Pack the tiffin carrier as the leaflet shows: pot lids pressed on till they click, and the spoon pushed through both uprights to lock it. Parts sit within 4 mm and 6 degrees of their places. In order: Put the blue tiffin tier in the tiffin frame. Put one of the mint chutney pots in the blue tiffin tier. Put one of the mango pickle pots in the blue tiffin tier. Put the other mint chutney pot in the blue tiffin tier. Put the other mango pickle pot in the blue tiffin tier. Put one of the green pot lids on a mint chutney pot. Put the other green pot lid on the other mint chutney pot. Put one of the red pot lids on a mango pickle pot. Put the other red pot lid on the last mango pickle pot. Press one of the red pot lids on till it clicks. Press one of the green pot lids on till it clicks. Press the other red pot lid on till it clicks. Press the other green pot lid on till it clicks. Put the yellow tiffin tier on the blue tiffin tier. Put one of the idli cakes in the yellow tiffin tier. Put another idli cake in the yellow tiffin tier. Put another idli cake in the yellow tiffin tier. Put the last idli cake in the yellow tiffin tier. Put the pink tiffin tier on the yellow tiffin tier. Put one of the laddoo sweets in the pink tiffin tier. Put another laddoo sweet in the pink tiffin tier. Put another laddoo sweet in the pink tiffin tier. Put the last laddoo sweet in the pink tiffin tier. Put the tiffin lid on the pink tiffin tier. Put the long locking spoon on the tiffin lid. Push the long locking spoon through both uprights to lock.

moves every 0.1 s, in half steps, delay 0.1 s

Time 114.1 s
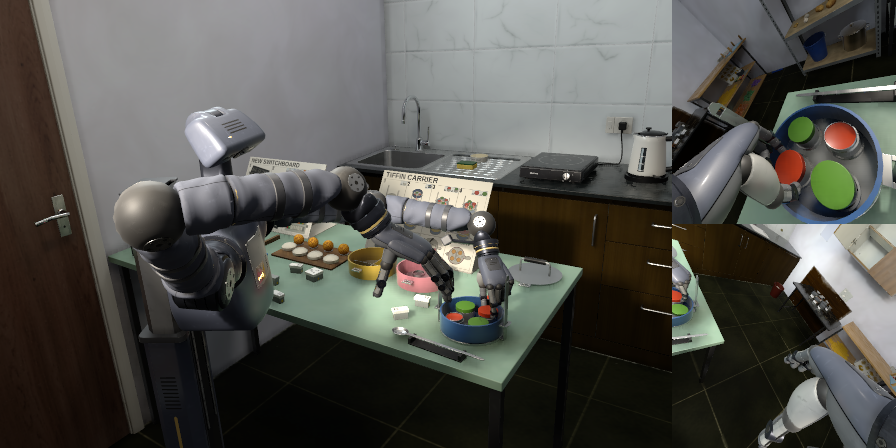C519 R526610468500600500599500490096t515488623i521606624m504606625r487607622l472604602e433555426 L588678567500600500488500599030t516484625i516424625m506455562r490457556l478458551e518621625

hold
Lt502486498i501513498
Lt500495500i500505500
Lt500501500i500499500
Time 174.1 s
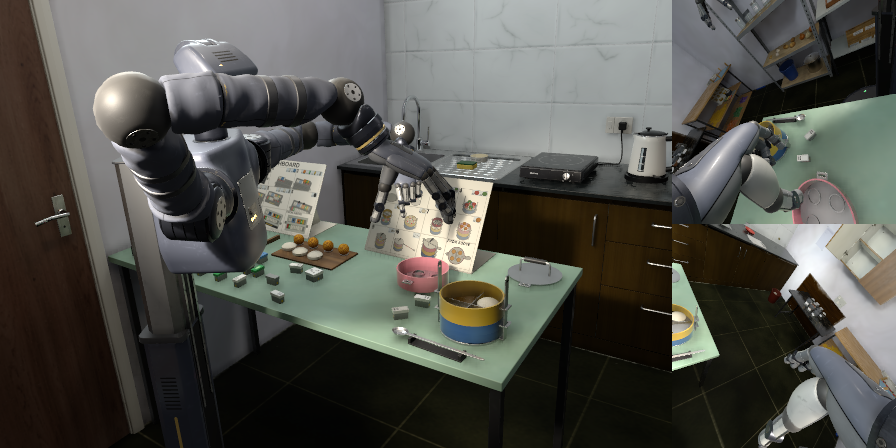C519 R527575469500600500600500492096t515488623i521606624m504606625r487607622l472604602e434520426 L540625629501600502504498600044t515494624i515413625m506457574r490460566l479461560e471576677

R501498507 B500500551
B500500545
B500500529
R499500493
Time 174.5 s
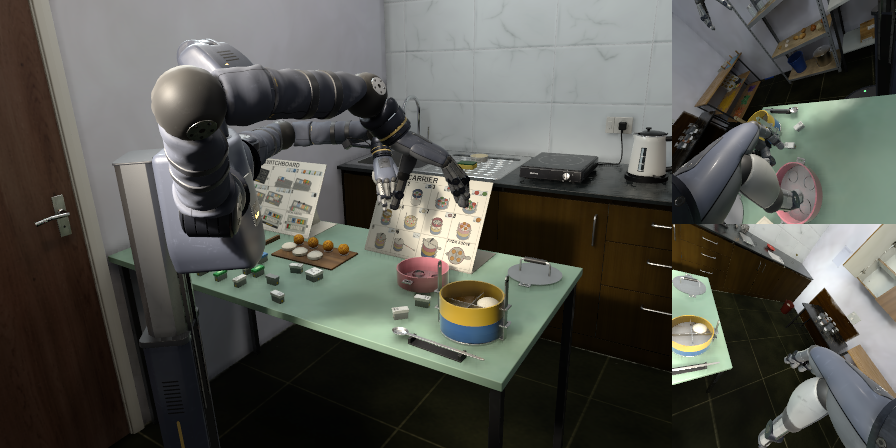C519 R537575487500600500600500506096t515488623i521606624m504606625r487607622l472604602e451520430 L526625646500600502490498599044t515494624i515413625m506457574r490460566l479461560e452576684

L503498493
hold
hold
hold
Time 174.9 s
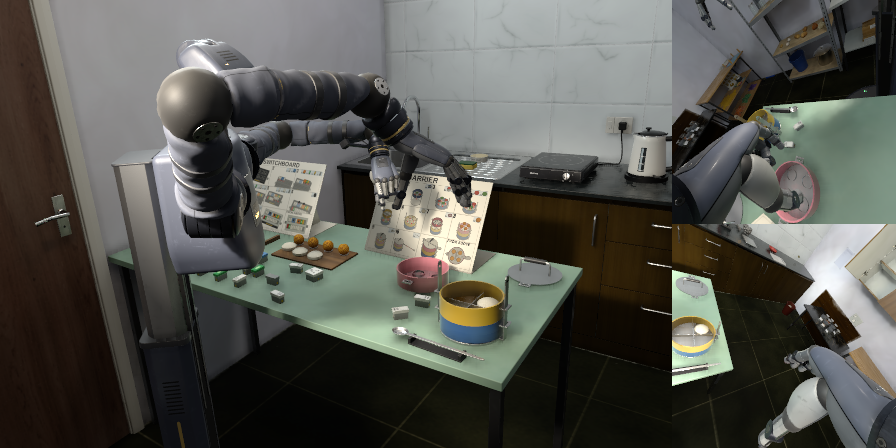C519 R537575486500600500600500506096t515488623i521606624m504606625r487607622l472604602e453520431 L526625646500600502489498599044t515494624i515413625m506457574r490460566l479461560e450576684

hold
L498498499
hold
hold
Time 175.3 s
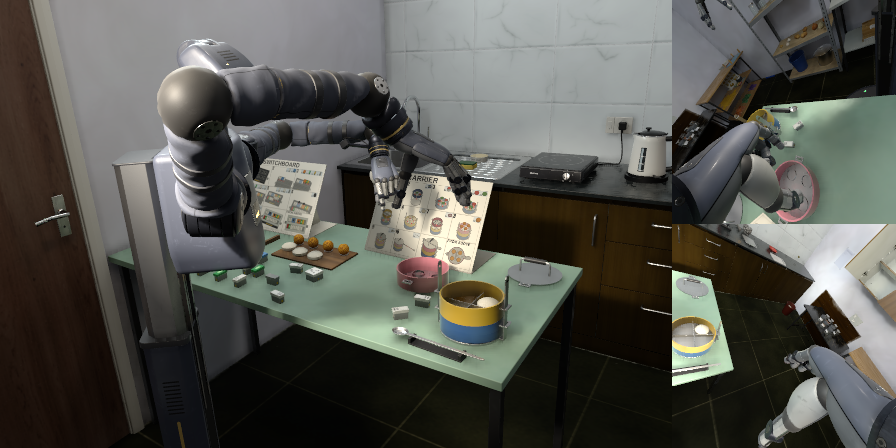C519 R537575487500600500600500506096t515488623i521606624m504606625r487607622l472604602e453520431 L526625646500600502489498599044t515494624i515413625m506457574r490460566l479461560e450576684

hold
L484514515499502502500
L466530530499504502500
L449546547500506504500
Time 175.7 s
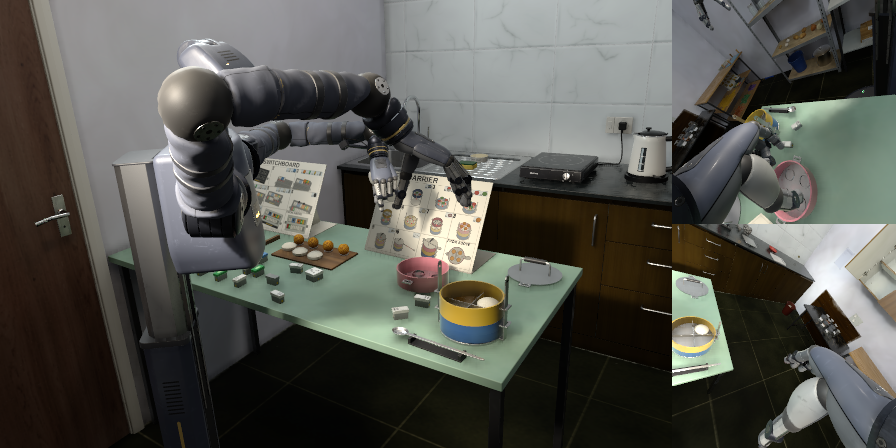C519 R537575487500600500600500506096t515488623i521606624m504606625r487607622l472604602e453520431 L524627648499600502490498599044t515494624i515413625m506457574r490460566l479461560e449576684

L439554555499506506500
L435558560499506506500
L435558560499508506500
L435560560499508506500
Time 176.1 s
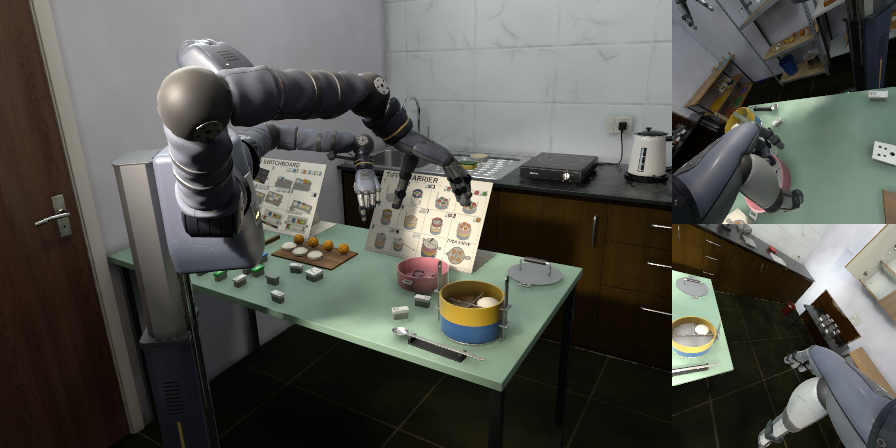C519 R537575487500600500600500506096t515488623i521606624m504606625r487607622l472604602e453520431 L511639660496600502495498600044t515494624i515413625m506457574r490460566l479461560e440577686

L434560562499506506500
L434560562499506506500
L435558560499508506500
L435560560501508507500
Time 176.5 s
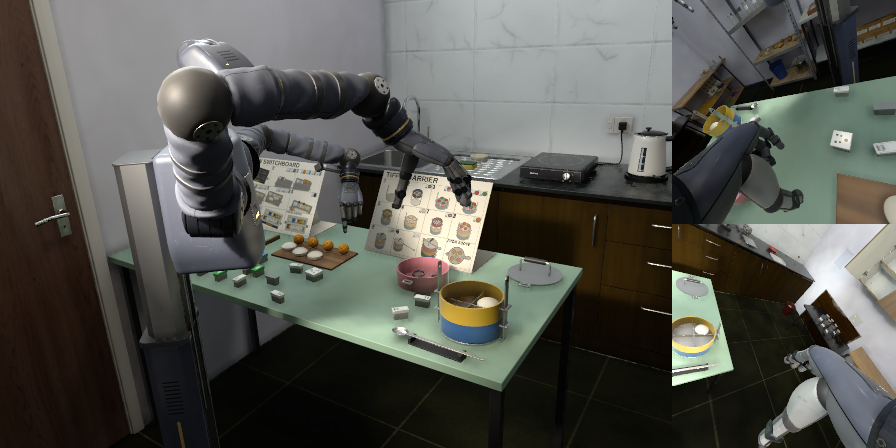C519 R537575487500600500600500506096t515488623i521606624m504606625r487607622l472604602e453520431 L497652673491600501500499600044t515494624i515413625m506457574r490460566l479461560e433576686

L435560560501508507500
L435560560499508506500
L435558560499506506500
L437556559499506506500
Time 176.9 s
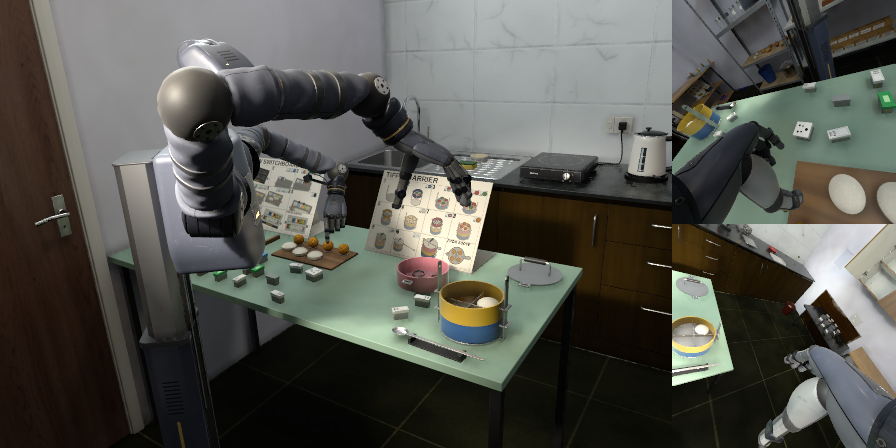C519 R537575487500600500600500506096t515488623i521606624m504606625r487607622l472604602e453520431 L480666688486599501506500600044t515494624i515413625m506457574r490460566l479461560e432578686

L442554554500508504500
L454542542500506504500
L467528529501504503500
L484514515
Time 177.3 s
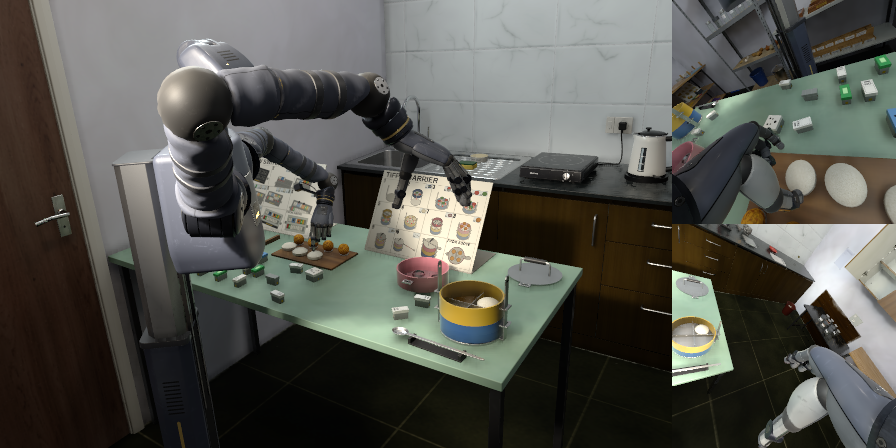C519 R537575487500600500600500506096t515488623i521606624m504606625r487607622l472604602e453520431 L471675697483599501510501599044t515494624i515413625m506457574r490460566l479461560e434580686

L496504505502500501500
L500500500
hold
L500500500
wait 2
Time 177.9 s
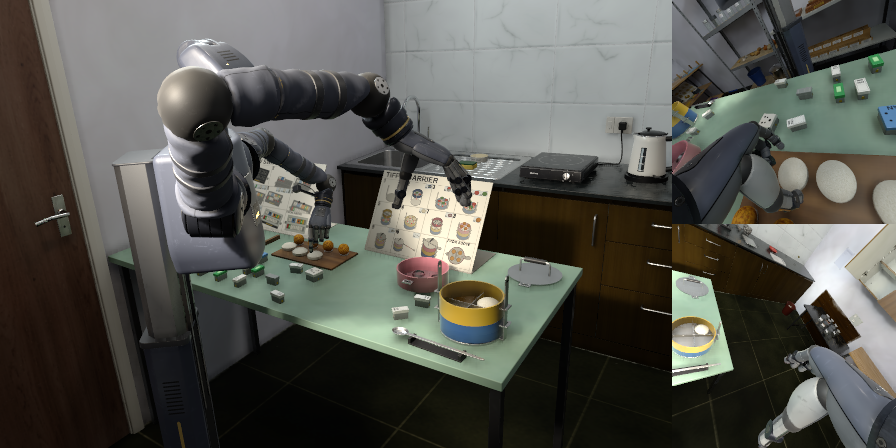C519 R537575487500600500600500506096t515488623i521606624m504606625r487607622l472604602e453520431 L469676698483598502510500599044t515494624i515413625m506457574r490460566l479461560e435581686

L498518499
L500536500t500495500i500505500
L501542498t500487500i500513500
L500534500i500513500
